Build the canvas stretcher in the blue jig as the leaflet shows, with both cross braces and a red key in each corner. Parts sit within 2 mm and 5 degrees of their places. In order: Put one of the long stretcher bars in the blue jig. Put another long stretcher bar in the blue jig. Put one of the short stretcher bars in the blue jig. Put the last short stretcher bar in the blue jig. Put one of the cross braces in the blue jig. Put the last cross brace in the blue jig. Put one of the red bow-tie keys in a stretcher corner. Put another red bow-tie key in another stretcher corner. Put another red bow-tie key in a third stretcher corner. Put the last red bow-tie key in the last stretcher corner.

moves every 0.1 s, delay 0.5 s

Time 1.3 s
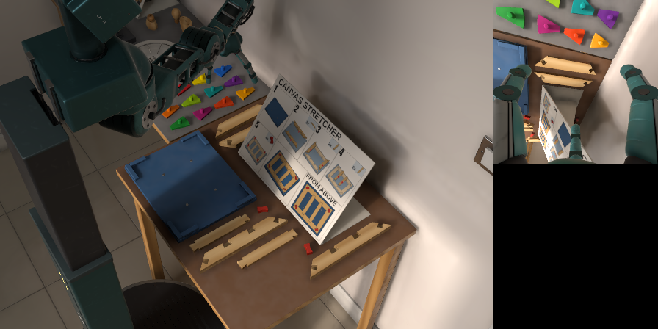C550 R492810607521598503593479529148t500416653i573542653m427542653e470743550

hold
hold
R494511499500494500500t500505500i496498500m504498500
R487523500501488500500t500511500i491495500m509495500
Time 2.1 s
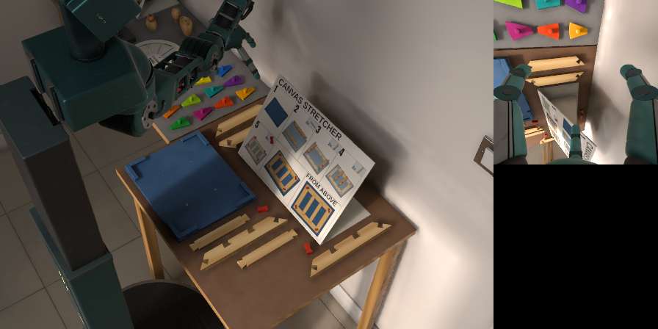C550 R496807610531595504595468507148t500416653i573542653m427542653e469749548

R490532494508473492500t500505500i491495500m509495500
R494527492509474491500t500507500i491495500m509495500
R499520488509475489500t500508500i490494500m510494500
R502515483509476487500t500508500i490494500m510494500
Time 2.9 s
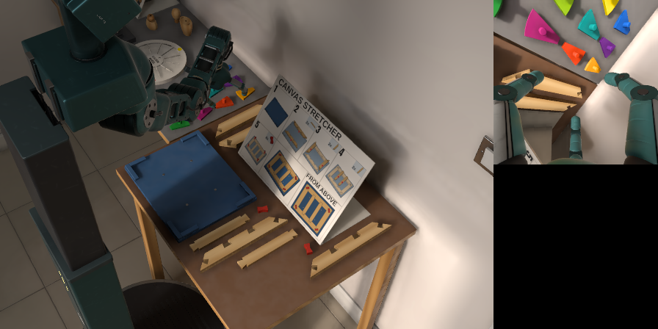C550 R484835608530587538567452557102t500437653i550529653m450529653e458777536

R506500452498477482500t500501499
R507500446495478482500t500504499i492495498m508495498
R507501443493480484500t500504500i499499500m501499500
R506503443491481486500t500504500i497498499m503498499
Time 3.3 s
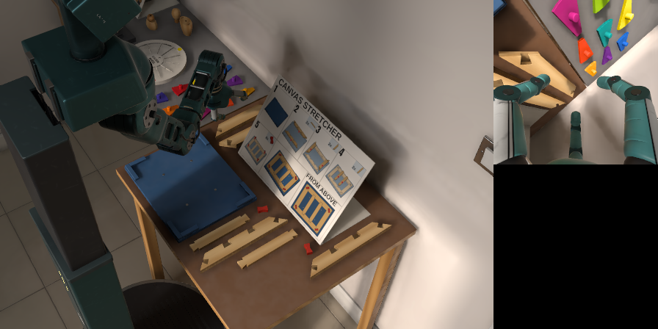C550 R486838599530577557533436569081t500447653i541523653m459523653e453792519

R506504443488483488500t500503500i503502500m497502500
R506505444486485489500i502501500m498501500
R506507444485486491500
R506508444484487493500
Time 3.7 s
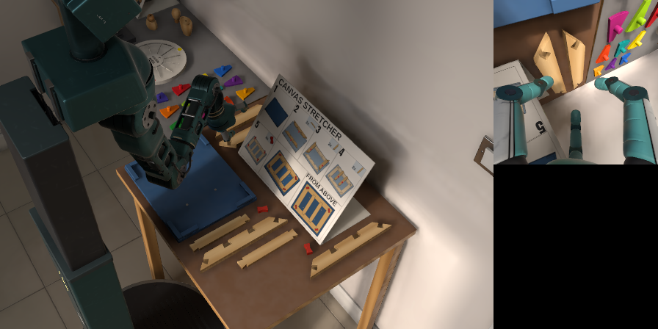C550 R489838579528572564494435576069t500453652i535520652m465520652e448802499

R506508444483489496500
R506508444482490498500
R506509444482491499500
R505509445482492501500
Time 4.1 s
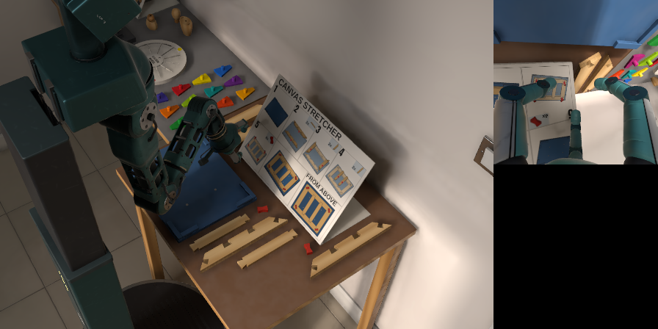C550 R491839555525577558465451580069t500456652i537521652m463521652e442806482

R504508444482494503500
R504507444482495505500
R504506444483496506500
R504506445484497507500
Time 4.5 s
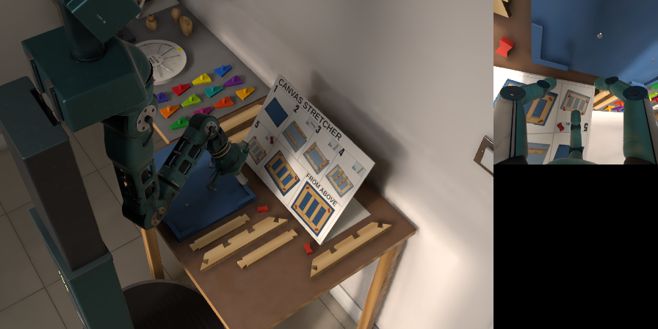C550 R494843532521588542450473582069t500457652i537521652m463521652e436807472

R504506445485499508500
R503508450486500509500
R502514466491501506500
R502519484495501503500
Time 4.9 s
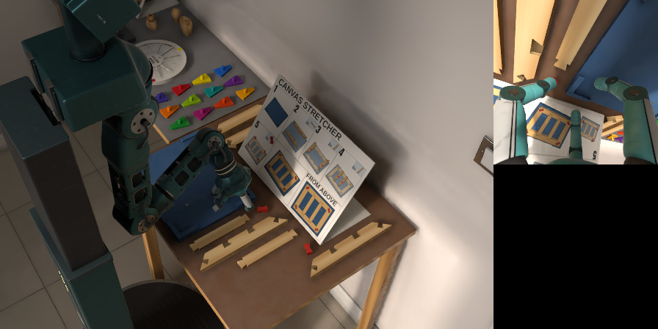C550 R495846508513597521443490582069t500457652i537521652m463521652e431806467

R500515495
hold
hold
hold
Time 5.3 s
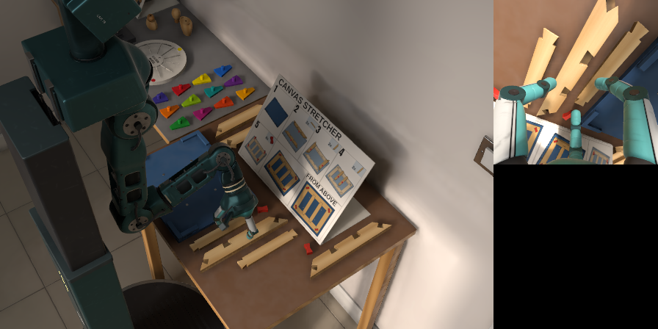C550 R496849486502600502442499582069t500457652i537521652m463521652e428806469

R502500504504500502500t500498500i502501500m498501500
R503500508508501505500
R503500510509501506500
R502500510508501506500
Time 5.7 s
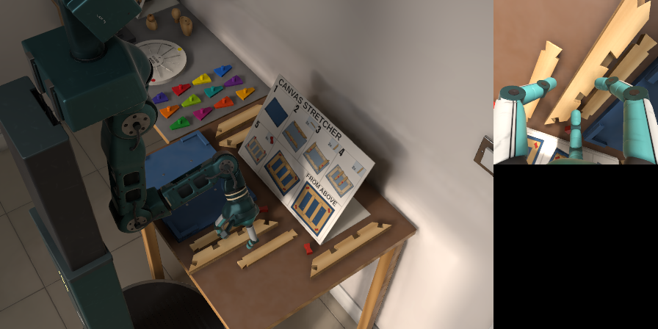C550 R496854484500600500443500582069t500457652i537521652m463521652e428806469

R501504506505501504500
R500509502
R500512500
R500510500
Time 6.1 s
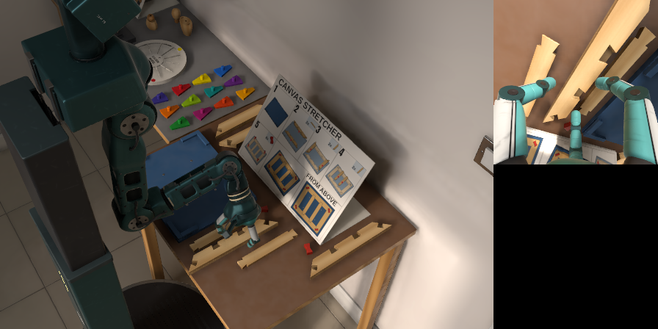C550 R497854486496600506444492582072t500455652i538522652m462522652e429806470

R500507500
Rt500502500i498499500m502499500
Rt500505500i496498500m504498500
R500500500
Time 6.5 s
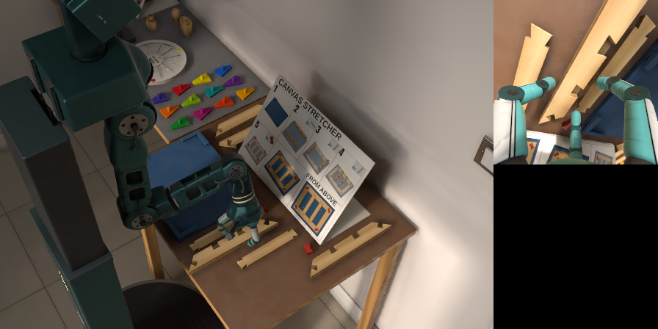C550 R497856488491599512445485582073t500455652i539522652m461522652e432807472

Rt500505500i496498500m504498500
Rt500504500i496498500m504498500
Rt500504500i496498500m504498500
Rt500504500i496498500m504498500
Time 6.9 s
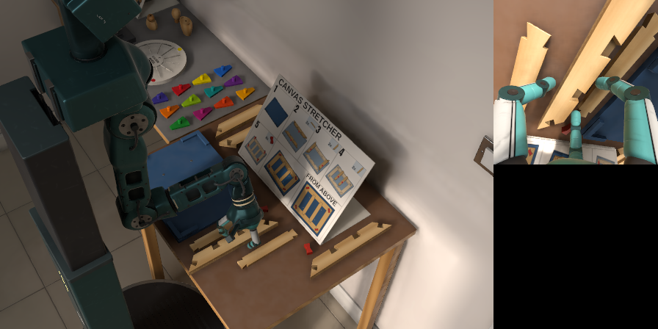C550 R497859488491599512445485582071t500456652i538522652m462522652e431807471

Rt500504500i496498500m504498500
Rt500499500i496498500m499500500
Ri496498500
Ri496497500
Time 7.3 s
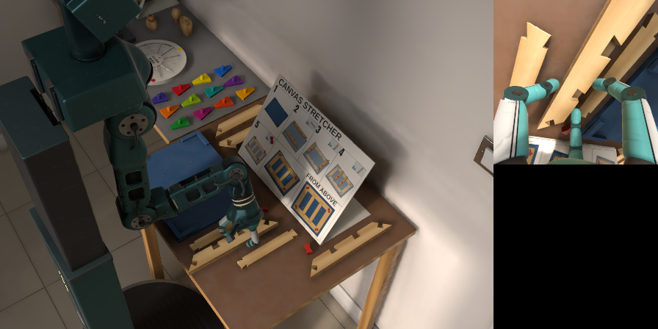C550 R497859488492599512445485582060t500462652i533519652m467519652e431807471

Ri495497500
Ri495497500
Ri495497500
Ri495497499
Ri494497499
Ri497498499
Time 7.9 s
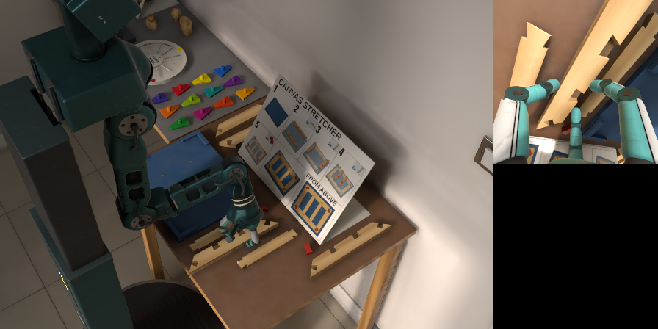C550 R497859488492599512445485582056t500461652i529517653m467519652e431807471

Rt500504499i495497498m504498499
Rt500508498i491495496m509495498
Rt500511498i488493495m511493497
Rt500510498i489494496
R500497500t500511498
R500492500i493495497m503498499
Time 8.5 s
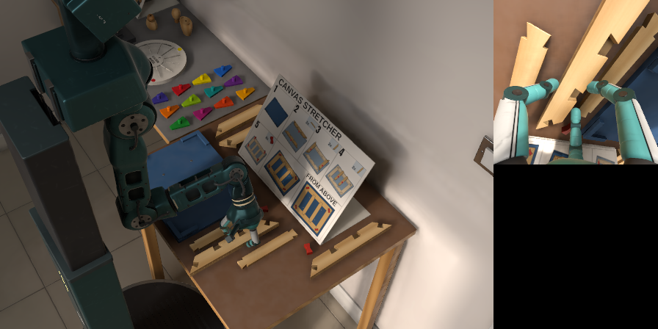C550 R497859488492599512445485582054t500461653i525514653m467519652e431807471

R500487500i494495497m502498499
R500483501t500511497i494495497m502498499
R499480503500498500500i494495498m501498500
R497478507500495500500i494494498m501497500
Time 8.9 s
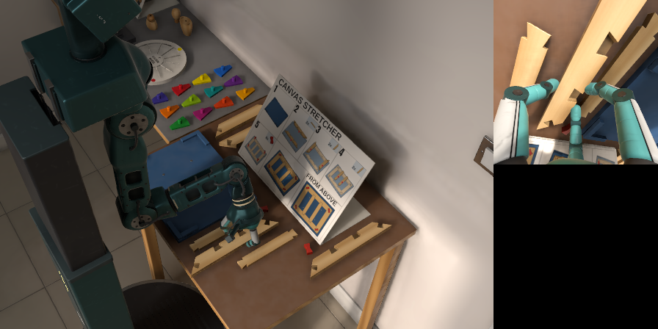C550 R497859488492599512445485582045t500461653i521512651m475514651e431807471

R492482520500487499500i495494498m501497500
R487488533499479498500i495493497m501496499
R483494540499473498500i495493497m501496499
R482498542499472499500i495493497m501496499
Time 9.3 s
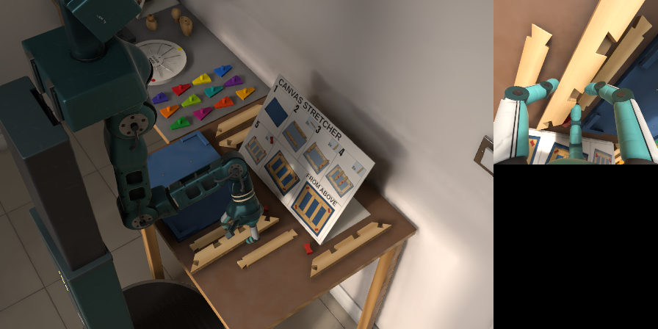C550 R497853489492599512445485582044t500461653i521512651m476514650e432807472

R483500542499472499500i495493497m500496499
R483500543500472499500i496492497m500496499
R483500543500472500500i496492497m500496499
R483500543500472501500i496492498m500495500
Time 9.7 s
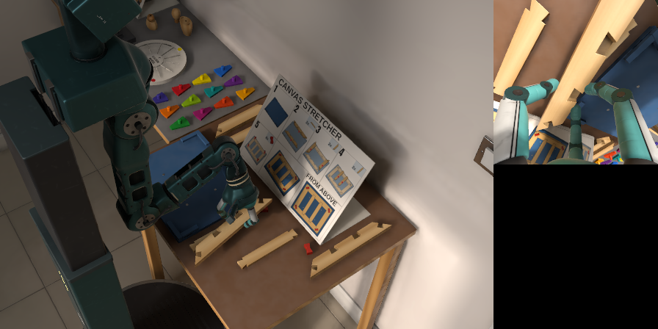C550 R493847498492599509428488569044t500461653i521512652m476514651e432807471

R483500542500472501500i497492498m499495500
R483500542500472501500i497492498m499495500
R483500542500472501500i497492497m499495499
R483500542500472501500i497492498m499495500
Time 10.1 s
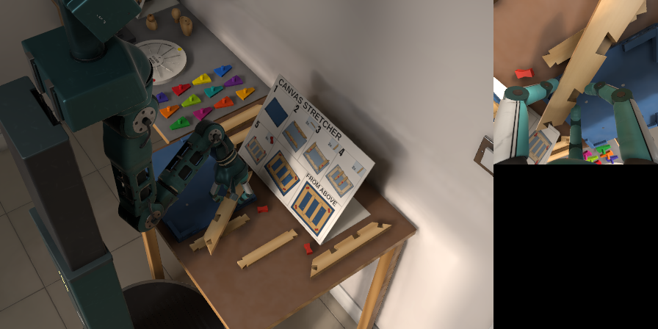C550 R486846515491599504407490536044t500461653i521512652m476514650e434807470

R483499542500472502500i497492498m499495500
R483500541500473502500i497492498m499495500
R484502539501475503500i497492498m499494500
R486506534501478502500i497492497m499494499
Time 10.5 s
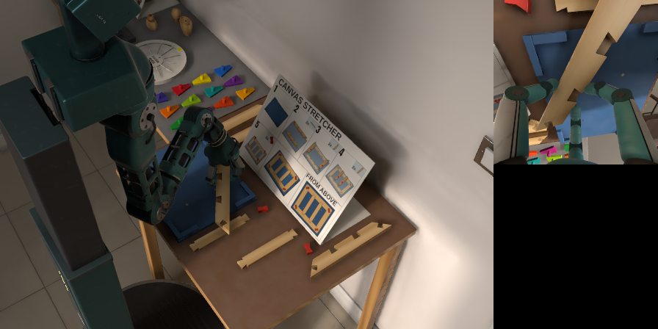C550 R479846532489599499401489497045t500461653i521512652m475514651e438807475

R492512522501486502500i497492497m499494499
R496516511500493501500i497492497m499494499
R499512502t500512497i497492498m498494500
R500504500i497492498m498495500
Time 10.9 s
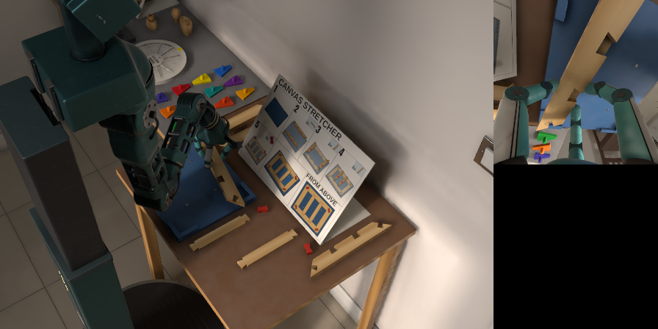C550 R472847549489599493410487459045t500461653i521512652m475514651e441806484

Ri497492498m498494500
Ri497492498m499494500
R500500499501500499500i497492498m499494500
R499500499503502495500i497492498m499494499
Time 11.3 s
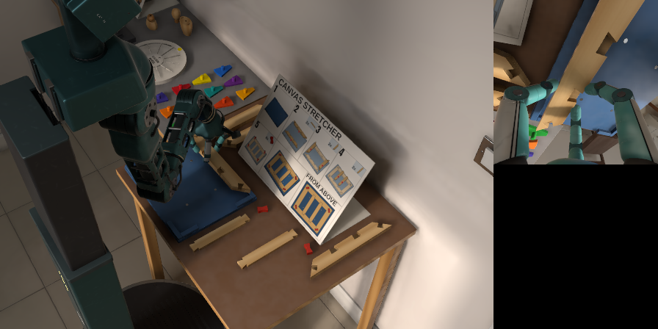C550 R469852557488599491419485443044t500461653i521512652m475514650e443805490

R498500499504504491500i497492498m499494499
R498502499503503493500i497492498m498494499
R499504499i497492498m498495500
R500504500i497492498m498495500
R500503501i497492498m498494500
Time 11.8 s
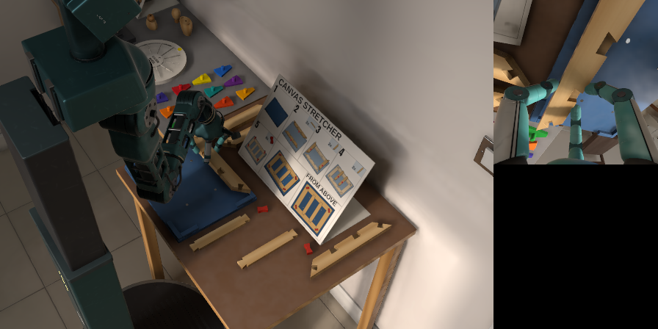C550 R469852557488599492419485444045t500461653i521512652m475514651e442805489

R500503501i497492498m499494500
Ri497492498m499494500
R500501499i497492498m499494500
R501501498i497492498m499494500
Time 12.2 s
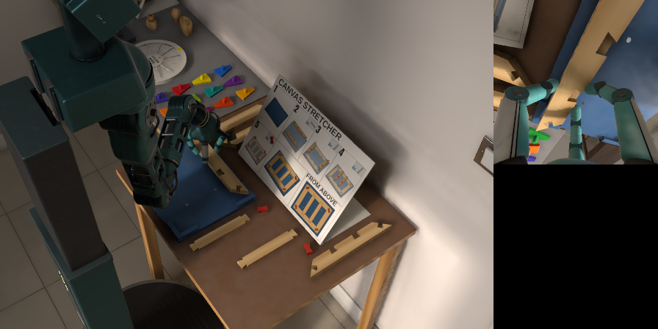C550 R468853556496600496416495446045t500461653i521512652m475514650e441806486

R501503499i497492498m499494499
R500503500i497492498m499494499
R500504501i497492498m499494499
R500504501i497492498m498495500
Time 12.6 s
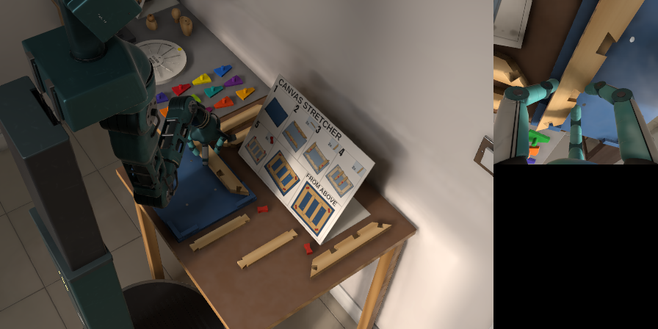C550 R468854556496600496416494446045t500461653i521512652m475514651e441806486

R501502501i497492498m498494500
Ri497492498m499494500
Ri497492498m499494499
Ri497492498m499494499
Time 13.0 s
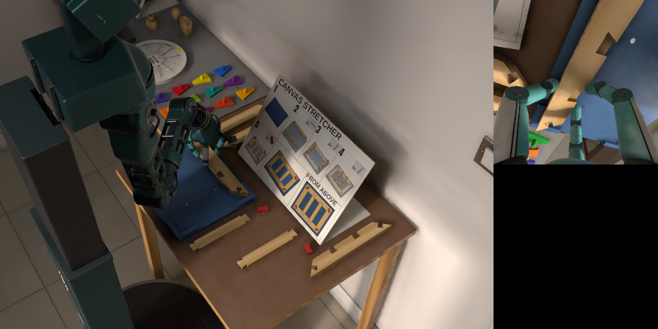C550 R469855556496600496416494446045t500461653i521512652m475514651e440806486

Ri497492498m499494499
Ri497492498m499494500
R501501500t500509498i497495499m499496500
Rt500503500i499498500m500499500
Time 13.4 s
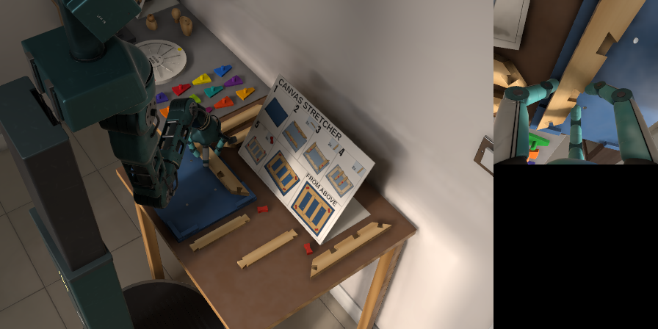C550 R469856556496600496416494446045t500461653i521512652m475514651e441806486

Rt500499500i501500500m499500500
Rt500499500i501501500m499501500
Rt500498500i502501500m498501500
Rt500498500i502501500m498501500
Rt500495500i507504500m493504500
Ri514508500m490506501
Rt500498500i515508500m490506501
Rt500502500i508505500m495503501
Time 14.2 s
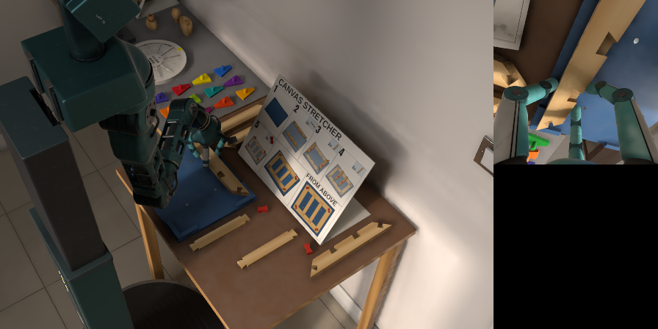C550 R469856556496600496416494446048t500459653i523513652m474515651e441806486

R499498500i502501500
R499488500
R500477500
R500471500
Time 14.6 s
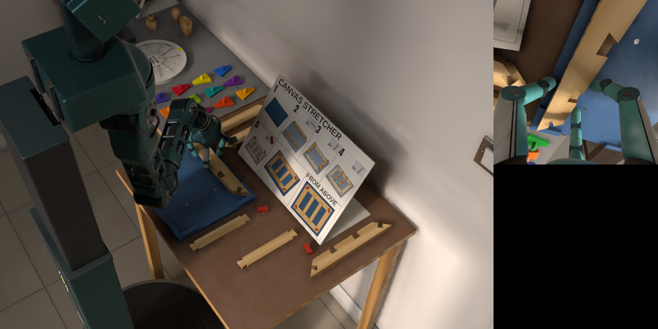C550 R469857556496600496416494446064t500455653i532519653m466519652e441806486

R500473500
R500483500
hold
hold
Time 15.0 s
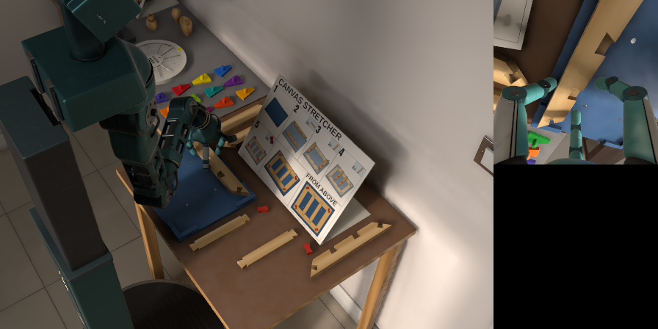C550 R469854556496600496416494446069t500457653i537521653m463521652e441806486

hold
R500500500 B496500495
B485500481
B472501463
